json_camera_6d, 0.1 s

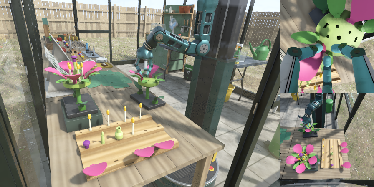R 22 -119 1027, -5 91 41, 91 21 -36, 24, tips 0 -21 152, 16 9 151, -18 10 152. Base. Camera 509, 4 -91 -41
{"arm": {"position": [0.022, -0.119, 1.027], "rotation": [0.417, -0.350, 0.839, 0.908, 0.211, -0.363], "gripper": 0.024, "thumb": [0.000, -0.021, 0.152], "index": [0.016, 0.009, 0.151], "middle": [-0.018, 0.010, 0.152]}, "base": [0.000, 0.000, 0.000]}

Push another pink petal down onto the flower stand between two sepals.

{"arm": {"position": [0.021, -0.118, 1.027], "rotation": [0.417, -0.355, 0.837, 0.908, 0.206, -0.365], "gripper": 0.018, "thumb": [0.000, -0.018, 0.153], "index": [0.014, 0.009, 0.152], "middle": [-0.014, 0.008, 0.153]}, "base": [0.000, 0.000, 0.000]}
